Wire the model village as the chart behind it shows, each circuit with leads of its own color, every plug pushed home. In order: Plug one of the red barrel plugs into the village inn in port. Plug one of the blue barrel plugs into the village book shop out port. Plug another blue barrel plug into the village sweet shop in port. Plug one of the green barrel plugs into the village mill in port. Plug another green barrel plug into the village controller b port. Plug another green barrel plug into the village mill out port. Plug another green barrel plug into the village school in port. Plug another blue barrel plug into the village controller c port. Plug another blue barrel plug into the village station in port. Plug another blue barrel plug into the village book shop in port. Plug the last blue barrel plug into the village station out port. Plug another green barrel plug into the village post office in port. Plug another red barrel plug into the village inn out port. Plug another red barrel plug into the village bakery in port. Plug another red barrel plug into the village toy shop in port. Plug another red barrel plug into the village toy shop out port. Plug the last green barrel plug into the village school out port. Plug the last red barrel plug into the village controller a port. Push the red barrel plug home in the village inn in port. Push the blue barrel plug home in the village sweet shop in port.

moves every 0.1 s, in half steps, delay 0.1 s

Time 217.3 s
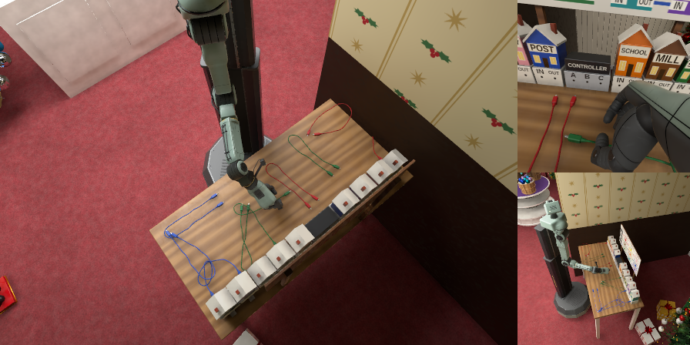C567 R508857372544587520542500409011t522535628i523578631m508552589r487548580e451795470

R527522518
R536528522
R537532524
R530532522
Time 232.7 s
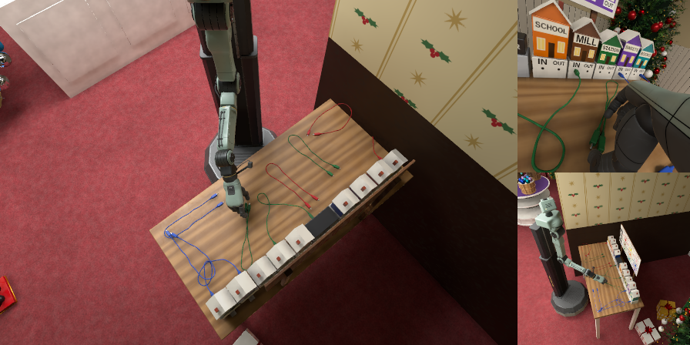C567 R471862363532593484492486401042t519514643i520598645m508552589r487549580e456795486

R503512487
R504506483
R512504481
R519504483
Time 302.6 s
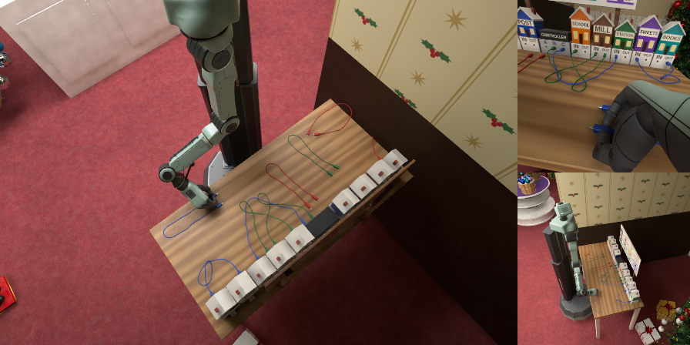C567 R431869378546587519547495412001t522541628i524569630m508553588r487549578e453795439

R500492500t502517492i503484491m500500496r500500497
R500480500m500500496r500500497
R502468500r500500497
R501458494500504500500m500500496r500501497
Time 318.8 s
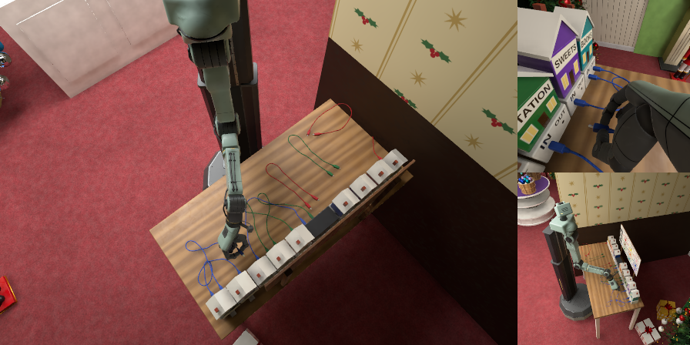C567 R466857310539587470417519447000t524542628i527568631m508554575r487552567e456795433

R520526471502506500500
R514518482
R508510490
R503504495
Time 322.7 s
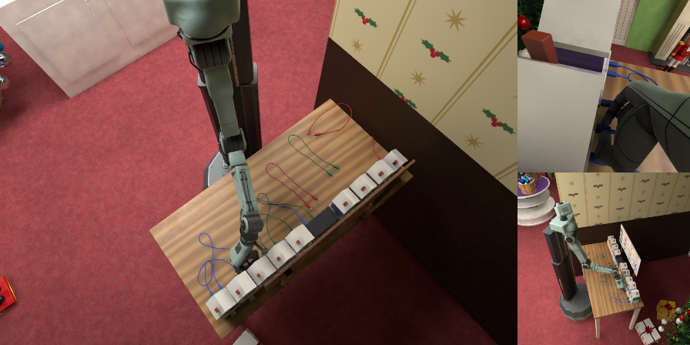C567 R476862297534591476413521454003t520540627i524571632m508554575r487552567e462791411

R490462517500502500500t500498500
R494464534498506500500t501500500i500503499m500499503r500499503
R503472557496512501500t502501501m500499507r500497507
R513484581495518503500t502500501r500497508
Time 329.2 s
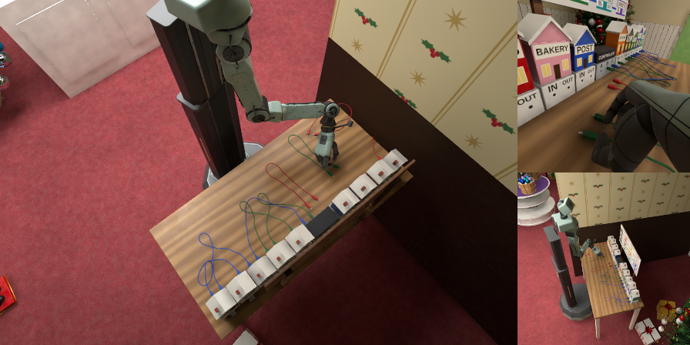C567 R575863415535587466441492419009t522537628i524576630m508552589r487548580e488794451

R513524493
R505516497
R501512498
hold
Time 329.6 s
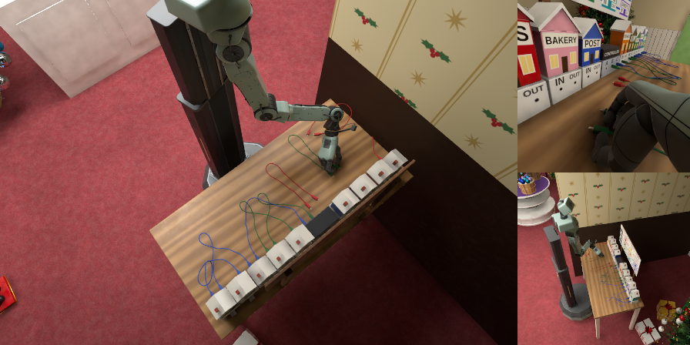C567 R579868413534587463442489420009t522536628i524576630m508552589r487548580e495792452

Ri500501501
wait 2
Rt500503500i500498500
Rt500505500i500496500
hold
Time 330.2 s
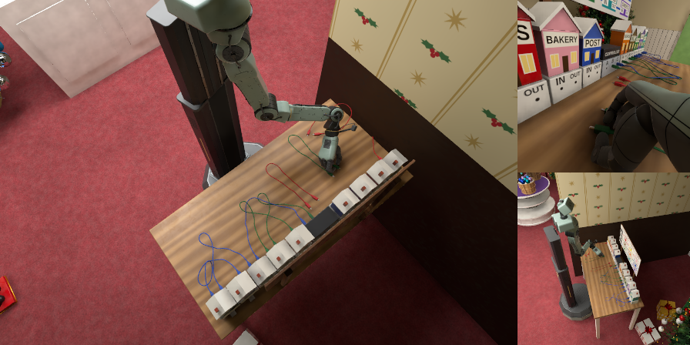C567 R579868413534587463442489420009t523537628i524576630m508552589r487548580e496792452

Ri500496500
Ri501496501
Ri501496501
Rt500500499i500498499
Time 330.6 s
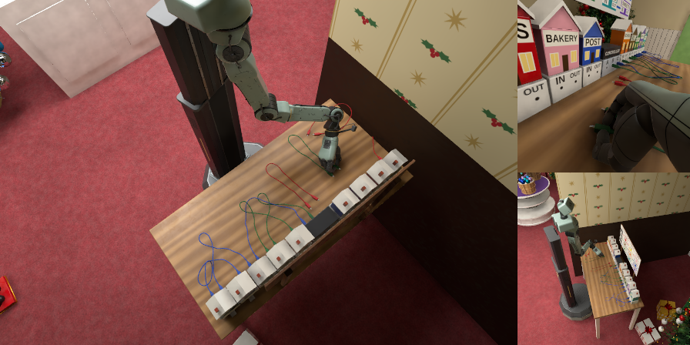C567 R579869413534587464442489420002t523541628i524571631m508552589r487548580e495792452

Rt501507496i501493495m500500497r500500497
Rt501510495i502491494m500500496r500500496
Rt501506497i501495497
R502496500t501507498i501494498m500500496r500500497
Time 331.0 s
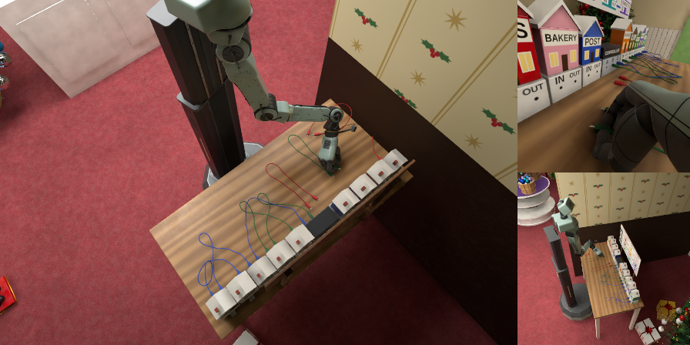C567 R579869413534587464442489420000t523541627i525569629m508552587r487549577e495792452

R500490500m500500496r500500497
R500478500m500500496r500500497
R500466500t500508497i501493497m500500496r500501497
R496458493501504498500m500500496r500501497
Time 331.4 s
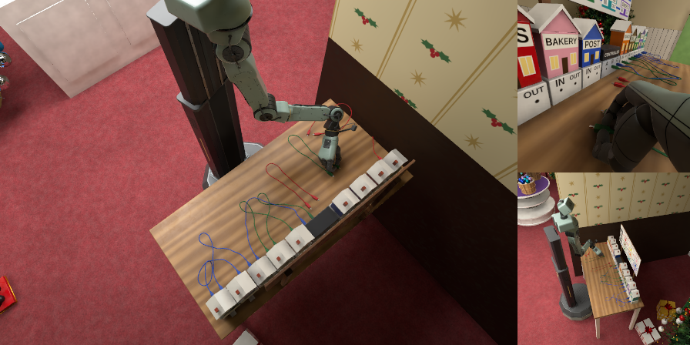C567 R579867413534587464442489420000t523542628i525569630m508552582r487549573e494792452

R487454478505510495500t501509496i501492496r500501497
R475458456512518491500t502510495i502490495m500501497r500501497
R466466434518528488500t502512494i502488494
R456480420521536485500t502514493i503487493m500501498r500501498
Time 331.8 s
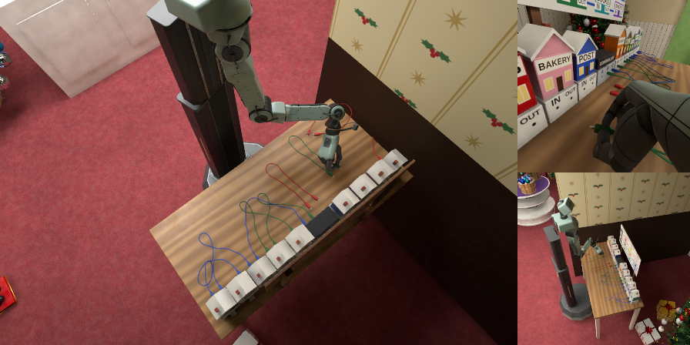C567 R576857408535587466435496424000t522542628i524569630m508553578r487550570e489794450

R455496414520538481500t502515492i503485492m500501499r500502498
R465512420517534484500t502517491i503484491
R480522435513526487500
R496528449506516492500t502517491
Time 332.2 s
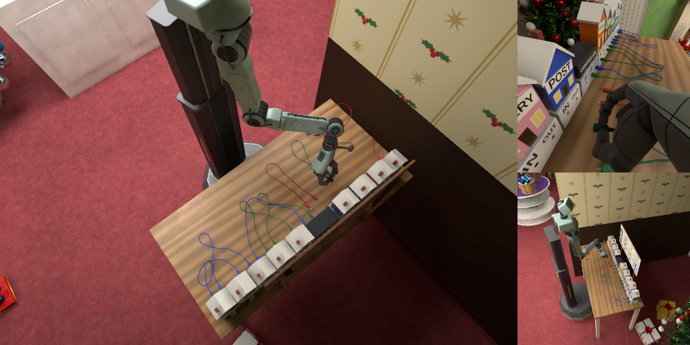C567 R567856388538587470417518447000t522542628i528568630m508554576r487552567e486794445

R508528465501508498500t504517491
R513522478
R511514487
R506508492
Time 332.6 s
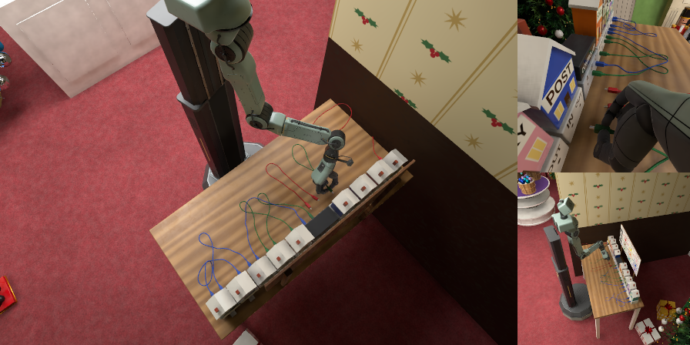C567 R568861382539587470415521452000t522542628i524569631m508554576r487552567e490793443

Rt503515492i503486491
Rt503511495i502490494m500500499
Rt502508497i501493496
hold
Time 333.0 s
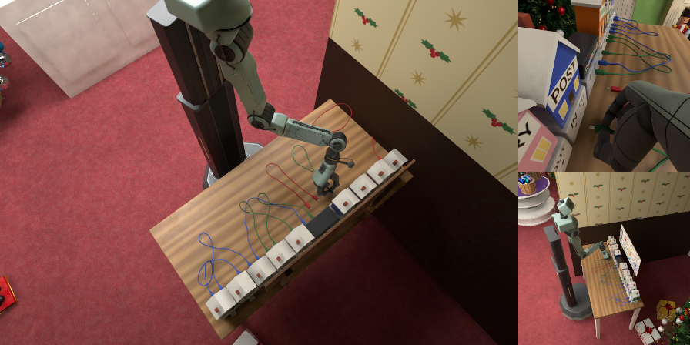C567 R569862381539587470415521452000t522542629i524569631m508554576r487552567e491793443

hold
R503498497500498500500t502508496
R506498492500494498500
R511496487498494499500
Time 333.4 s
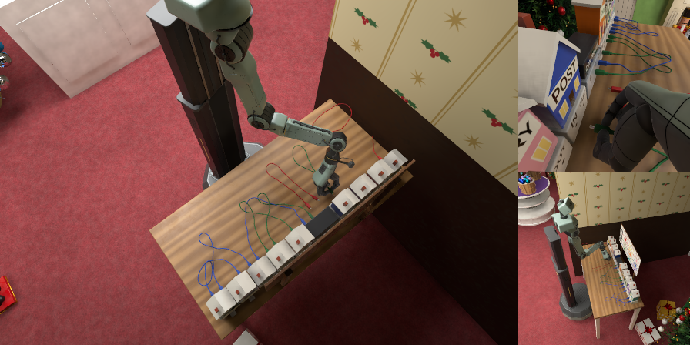C567 R569862380539587470415521451001t522542629i524569631m508554575r487552567e491793442

R511496487498494500500
R511498487498494500500
R509500488
R508498490
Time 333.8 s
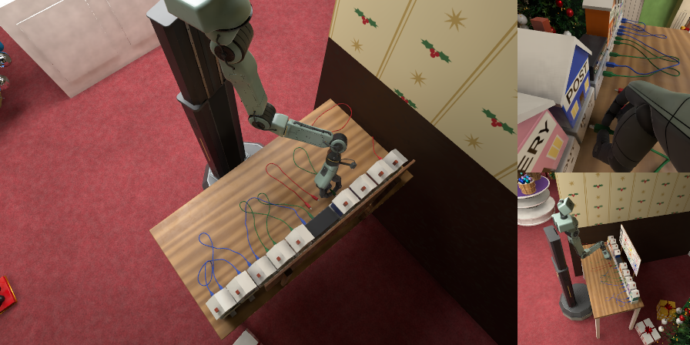C567 R572862377541587471418521447001t523542629i524569631m508554575r487552567e493793441

R506500492
R506500492
R506498492
R506498492i502492495m500500501
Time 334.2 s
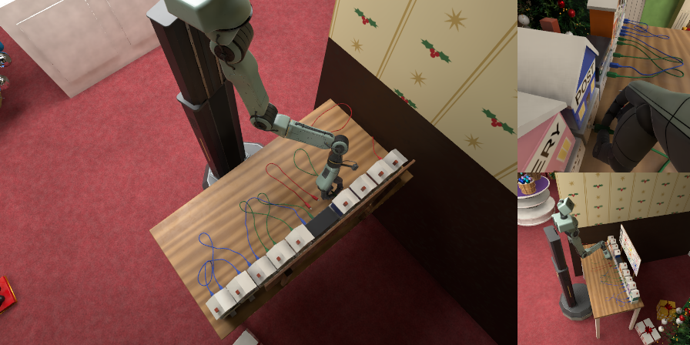C567 R573862376541587471418520447001t523542629i524569631m508554575r487552567e494792441

Rt502510495i502490494
Rt502512495i502488494
Rt503514494i503487493
Rt503516492i503485491
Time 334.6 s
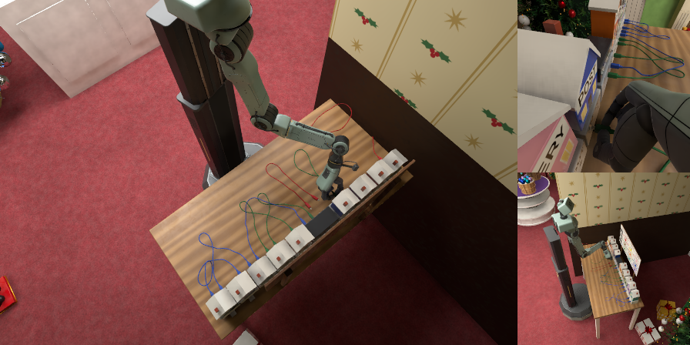C567 R574862375541587471418520447001t522542628i524569630m508554576r487552567e495792441

R505500497500502500500t503517491i503484490
R510500491500504500500t503516492i501483490
R514498489500506498500
R513498487500506498500
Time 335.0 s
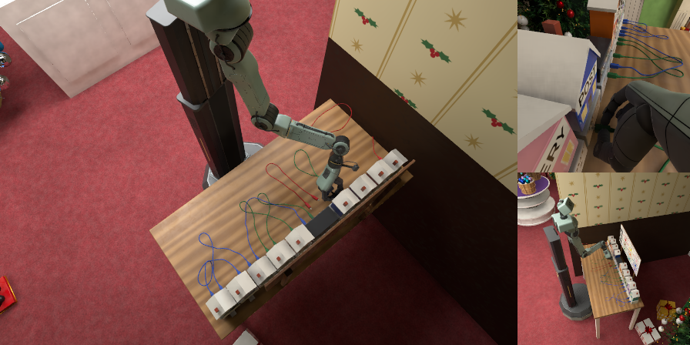C567 R574862375540587470417520448000t522543628i526569631m508554576r487552567e496792440

R513500487502506500500
R517500484502506500500
R517500484500504500500
hold
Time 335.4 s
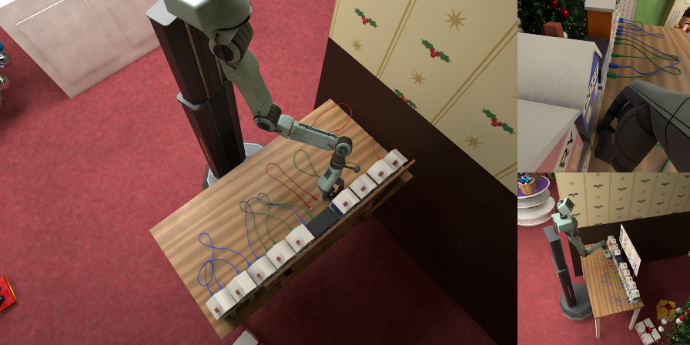C567 R575861374539587469415521452000t520543628i524570631m508554576r487552567e499791439

hold
hold
Rt507515492i504484490
R503498497t504507497i502492496
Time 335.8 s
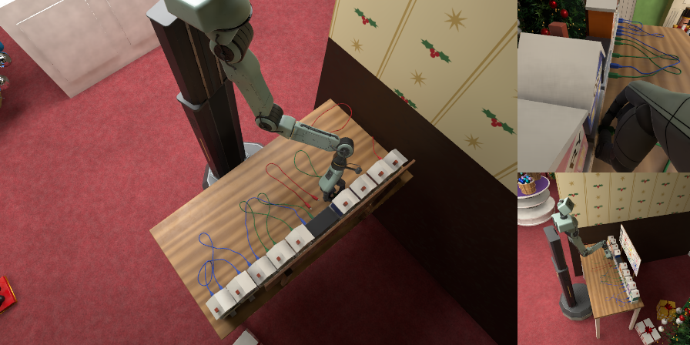C567 R575862373538587468414521453000t520543628i524570631m508554576r487552567e500791438

R500498502t500499500i500499500
Ri500501500
R500498502
R497492503t500499500i500501500
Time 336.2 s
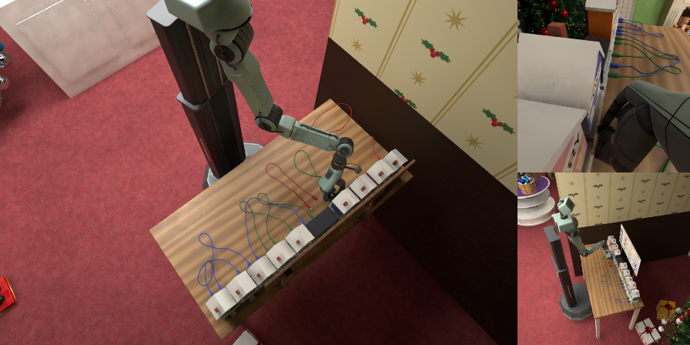C567 R575861373539586468414521453002t520542628i524570631m508554576r487552567e499791439

R493484506t500498500i500501500
R488472511t500495500i499506499m500500501r500499501
R483464516500496500500t501495500m500499506r500498506
R485466522500482500500t502496500m500500507r500496508
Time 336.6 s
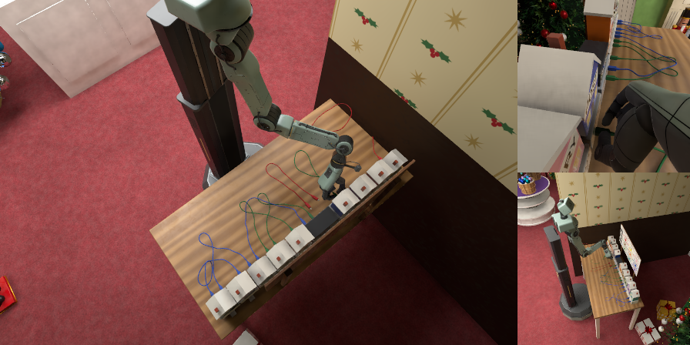C567 R574858374539586468414521453005t520540628i524573631m508554576r487552567e497792440

R488474527499468502500m500500507r500498509
R494486534497454503500m500500507r500499506
R497498538496444501500m500499506r500500504
R499502539498438500500m500499505r500500503
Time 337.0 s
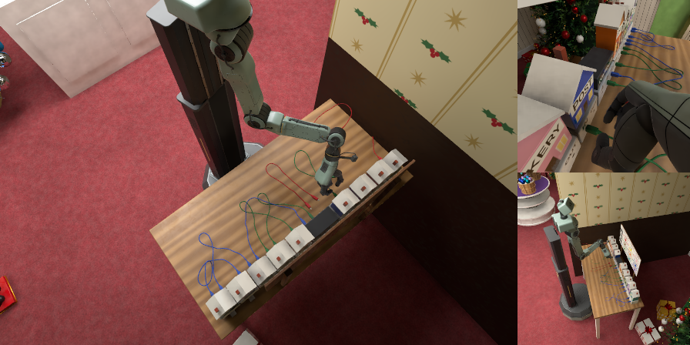C567 R572852381544587477427519434011t521536628i523577631m508553585r487549577e485794444

R501502539498436500500
R501504539496434499500
R501504539496436499500
R501502539498438499500
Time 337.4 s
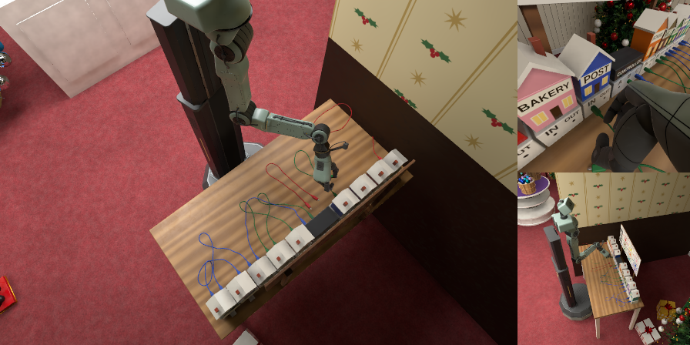C567 R572852390549587498466517407010t522536628i523577631m508552589r487549580e470795449

R503502538498440499500
R502504534498444499500
R501502531497448497500
R503502530497450497500
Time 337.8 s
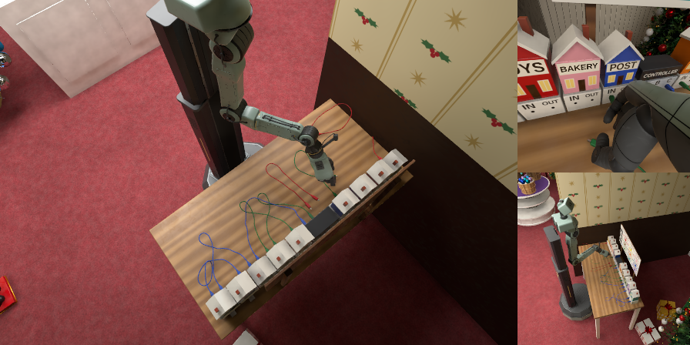C567 R572853401544587520516514402010t522536628i523577631m508552589r487549580e460794454

R503502530500452498500
R503502530500452498500
R505502530500452498500
R505502532500452498500
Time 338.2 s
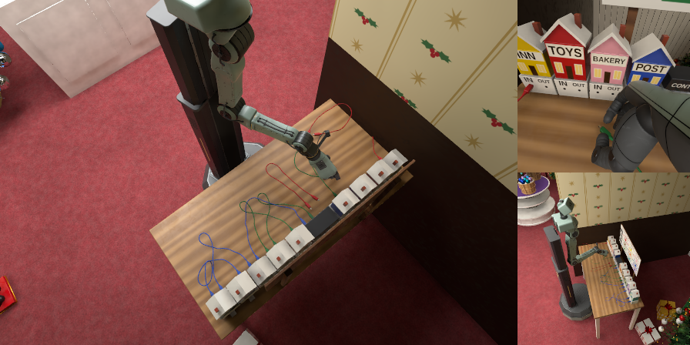C567 R573853407537587532546513412010t522536628i523577631m508552589r487549580e459794456

R503502532499450496500
R504504534499446496500
R506504535500442498500
R507502539500440498500
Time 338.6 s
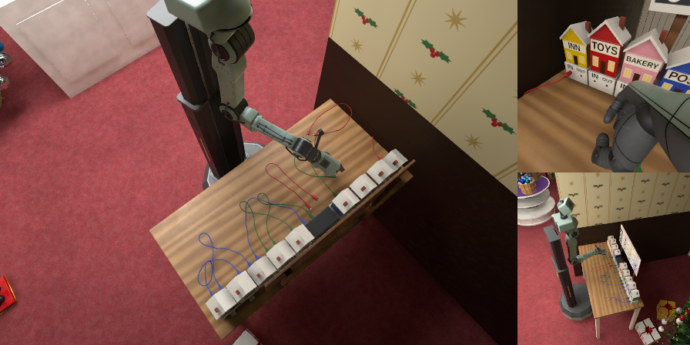C567 R573854416521588543580510441010t522536628i523577631m508552589r487549580e465795453

R508502541501438498500
R506502544501436498500
R507502546501434498500
R507502546501434498500
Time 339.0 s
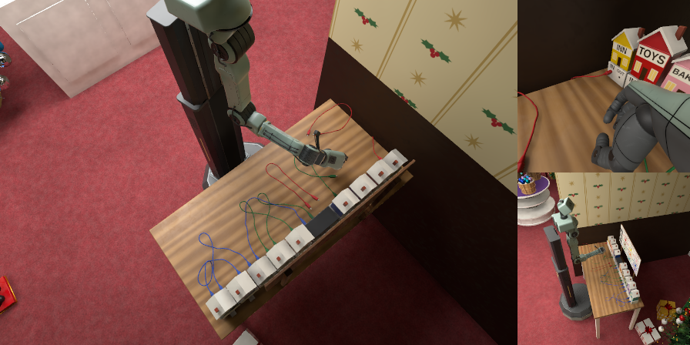C567 R574854424504588548597508478010t522536628i523577631m508552589r487549580e471795449

R509502545501434498500
R509502545501436498500
R507502548504436499500
R505502548504436499500
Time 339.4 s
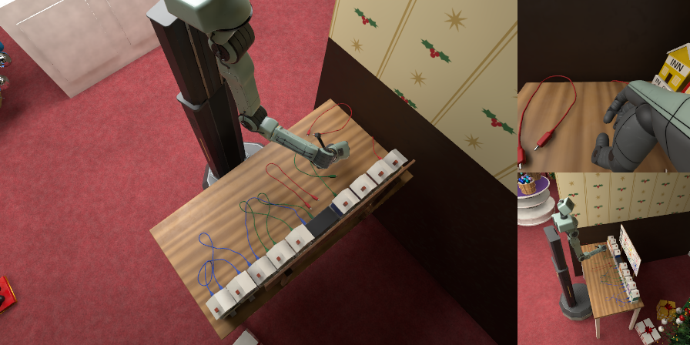C567 R574855434482588544596505528010t522536628i523577631m508552589r487549580e484794441

R505502548504436499500
R505502548502434500500
R505502548502434500500
R506502550504436499500
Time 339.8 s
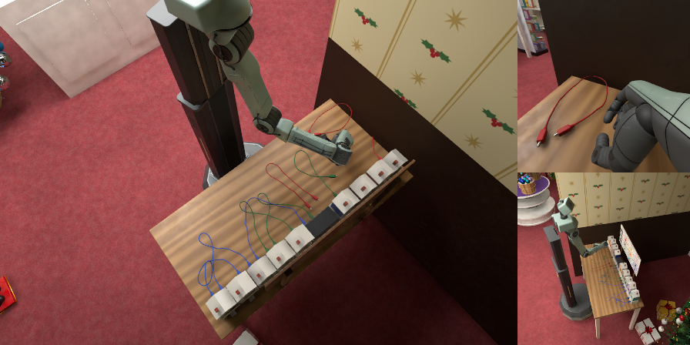C567 R575856444465588531571503570010t522536628i523577631m508552589r487549580e500790436

R506502550504436501500
R505500548502438501500
R504500544502444500500
R502500534502456500500
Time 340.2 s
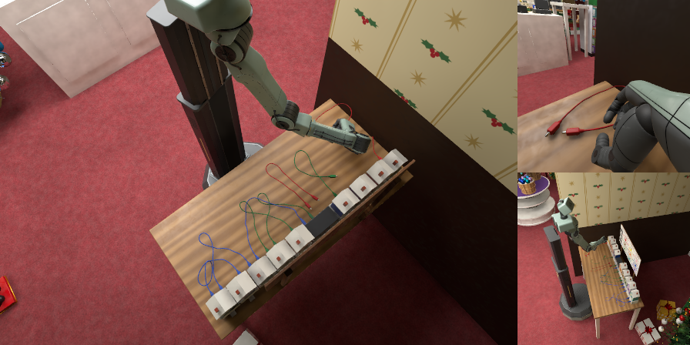C567 R576857454454588513529501596010t522536628i523577631m508552589r487549580e518783437

R499498523502472501500
R498498511500486500500
R500500502500496500500
R500500500
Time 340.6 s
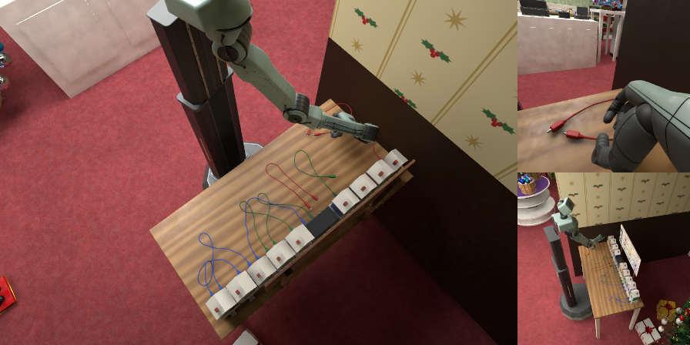C567 R576857459452588502505500600010t522536628i523577631m508552589r487549580e527778440

hold
hold
R494504499
R484510500
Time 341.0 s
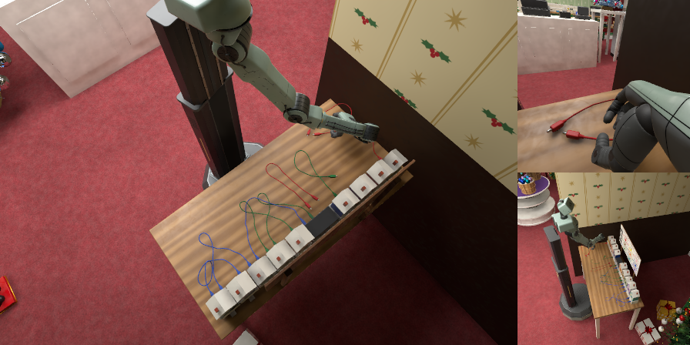C567 R576857460452588502505500600010t522536628i523577631m508552589r487549580e527778440

R469518499
R456526498
R452532499500502500500
R454532498
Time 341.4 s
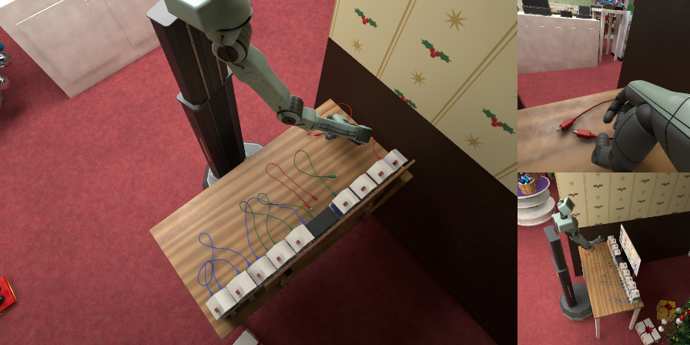C567 R568861459452588503505500600010t522536628i523577631m508552589r487549580e521782440

R467530498
R479528499
R490520500
R496514501
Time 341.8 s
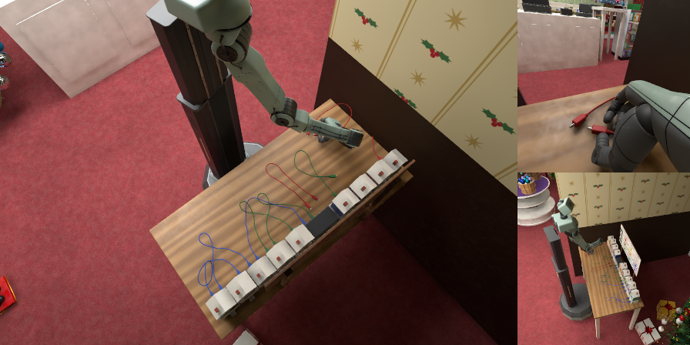C567 R561868459452588503506500600010t522536628i523577631m508552589r487549580e515785441

R500508500
hold
Rt501500501
hold
Ri500499500
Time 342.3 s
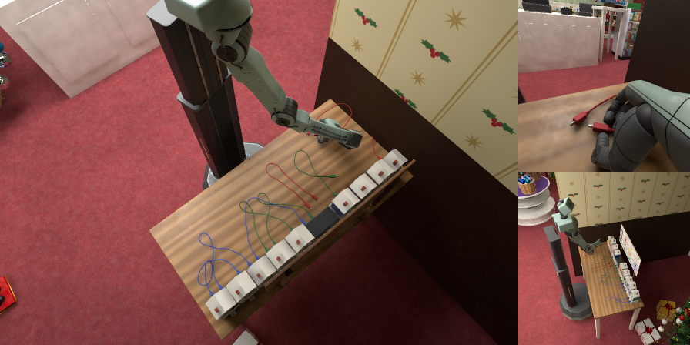C567 R561869459452588503506500600010t522536629i523577631m508552589r487549580e515785441

Rt500504500i501496500
Ri501495500
Rt500504500i501495500
Ri500495500
Ri500495500
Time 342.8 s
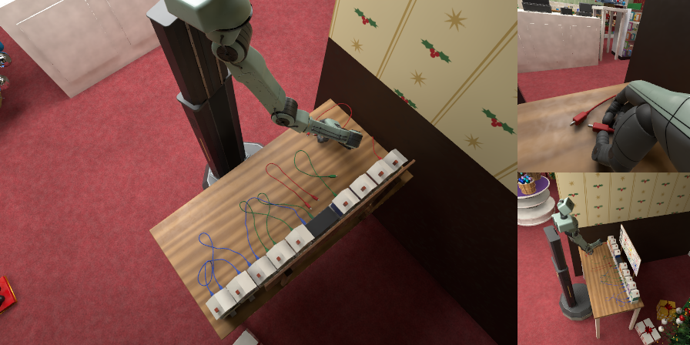C567 R561869459452588503506500600004t522540629i524572631m508552589r487549580e515785441

Rt500501500i501495500
Rt500500499i500498499
Rt501508496i502492496m500500498r500500498
Rt502515493i503486492m500499496r500500496
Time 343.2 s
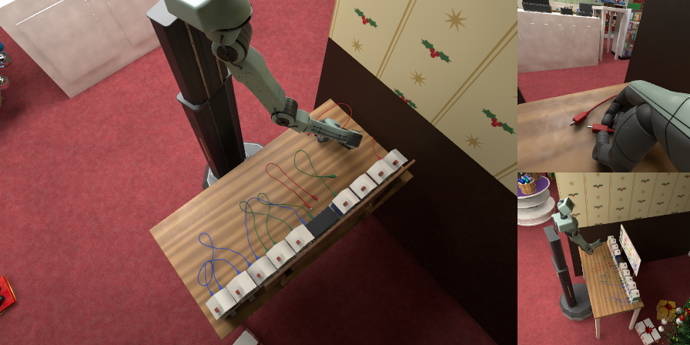C567 R561869459452588503506500600002t522540629i524569631m508552589r487549580e515785441

Rt502518491i503483490
R500494500m500500496r500500496
R500486500t500513494i499488493m500500496r500500497
R500474500t500508497i499492496m500500496r500500497
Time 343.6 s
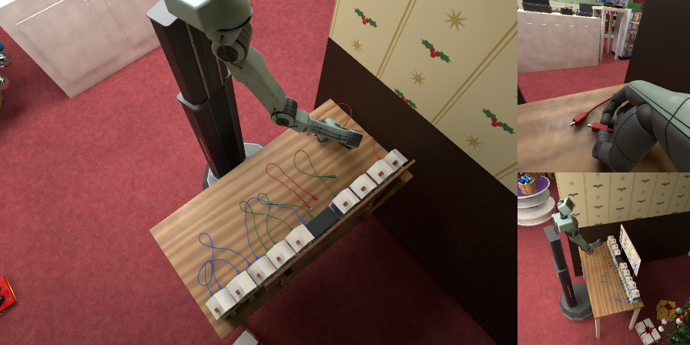C567 R561868459452588503506500600000t523541628i527568631m508552585r487549575e515785441

R500462500500502500500m500500496r500501497
R501458498500510500500t501508496m500500496r500501497
R508460492499520502500t502510495i502490494m500500496r500501497
R515468486497536503500t502512494i502488493r500501497
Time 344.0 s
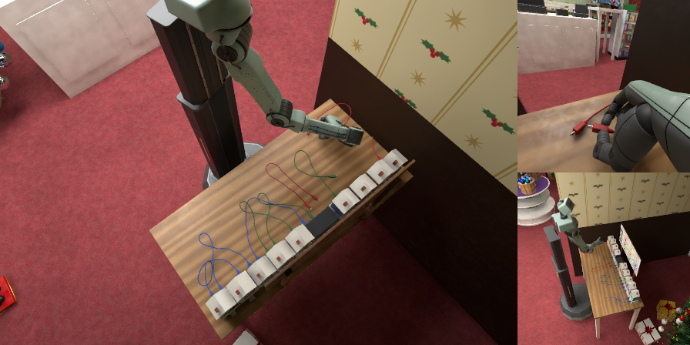C567 R562859458453588506514501599000t522541629i525568631m508552579r487550571e509788441

R522476480494550501500i502487493m500501498r500501497
R524484478494558501500t501512494i501488493m500501498
R526486479495562503500t501514493i502486492m500502498r500501498
R526486479495564503500t502515492i503485491
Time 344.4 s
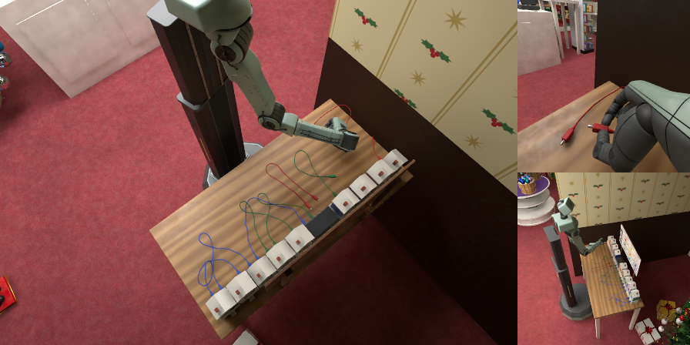C567 R568855455457588522554505584000t522541629i524568631m508553576r487551568e499791440

R526488478495564503500t502517491i503483489
R524490478495564503500i504483489
R524492480495564503500
R524494480495562503500
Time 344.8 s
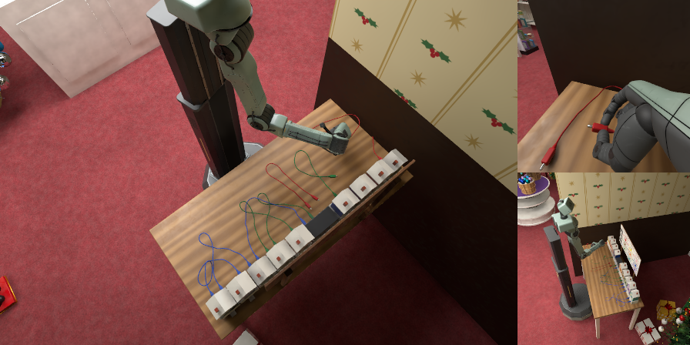C567 R573852451467587535584510554000t522541629i525568631m508554575r487551567e491793441

R524496480495562505500
R524498480497564505500
R524500482497564505500
R524500482497564505500
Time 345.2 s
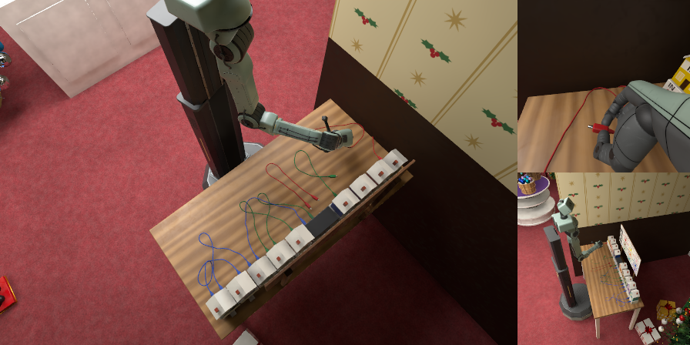C567 R579851447483587546599515508001t521541629i524568631m508554575r487551567e481795445

R524500482499564504500
R523500482499562506500
R523500482499558506500
R521502485499556504500
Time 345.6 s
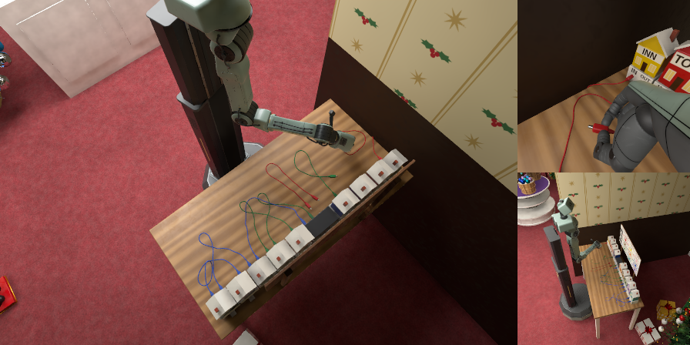C567 R586851442503587549588521458001t521541629i524568631m508554575r487551567e473795448

R522500487501554504500
R520500487501552504500
R520500487501552504500
R520500487503552503500
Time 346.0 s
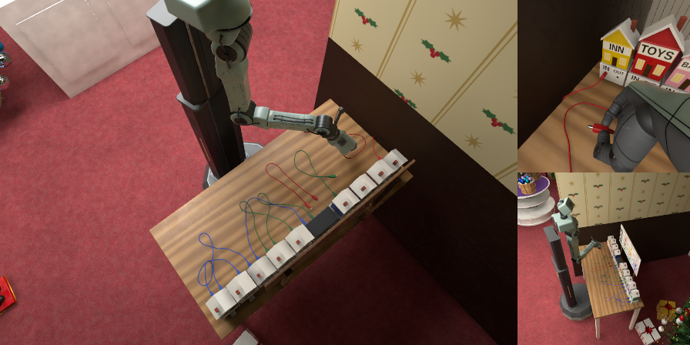C567 R591851439521586546563524426001t521541629i524568631m508554575r487551567e472795449

R522500487503554503500
R522500489503556503500
R522502489505556503500
R523502486505558503500
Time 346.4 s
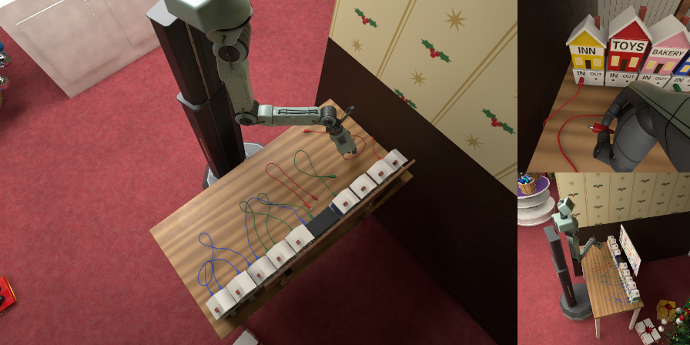C567 R596851436534586538532527409001t521541629i524568631m508554575r487551567e476795449

R523504486505560503500
R526504488506562501500
R528508487506562501500
R528510487506562501500
